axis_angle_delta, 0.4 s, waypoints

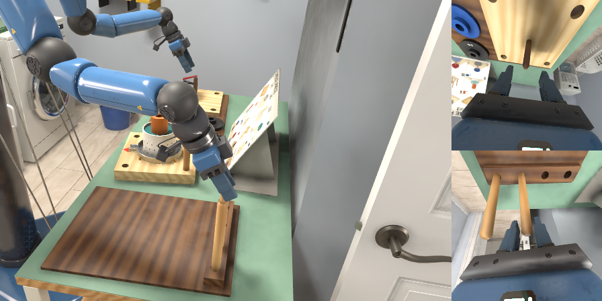R 622 -484 202, 50 0 -87, 0 100 0, 32. L 531 405 168, 49 -9 -86, 17 98 0, 55. Base. Camera 529 -1092 664, 11 85 -51, 99 -8 9

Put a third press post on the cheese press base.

right position: 0.0 0.0 0.0; rotation: 0.90 -0.24 -0.36 0.3; gripper: 0.0
left position: 0.0 0.0 0.0; rotation: 0.89 0.37 -0.27 0.6
base: 0.0 0.0 0.0
